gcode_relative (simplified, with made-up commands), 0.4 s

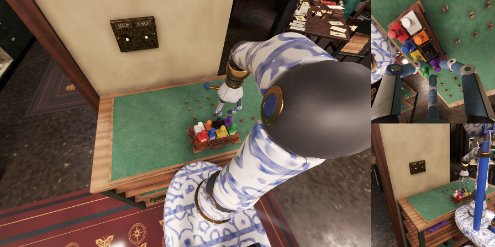R 359 -133 181, 2 -1 -100, 49 -87 2, 34, tips 0 -26 146, 21 12 146, -21 12 146. Base. Head -15 55. Camera 9 132 662, 55 -15 -82, -26 -97 0

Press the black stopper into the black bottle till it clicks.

G91 G1 X16.1 Y-53.7 Z37.1 A0.5 B0.5 C0.0 S55.1
M100 (thumb) 0.0 -1.0 0.0
M100 (index) 2.4 0.8 0.0
M100 (middle) -1.4 1.8 0.0
